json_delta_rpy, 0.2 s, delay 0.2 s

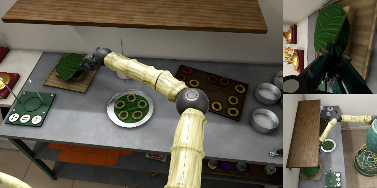R 936 267 114, 33 71 -62, -26 -57 -78, 2. Base. Camera 106 -189 958, 61 10 -78, 12 -99 -4

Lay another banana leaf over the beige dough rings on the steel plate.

{"arm": {"position": {"x": -6.5, "y": -12.7, "z": 37.1}, "rotation": {"roll": 2.9, "pitch": -1.2, "yaw": 2.5}, "grip": 0.00}}
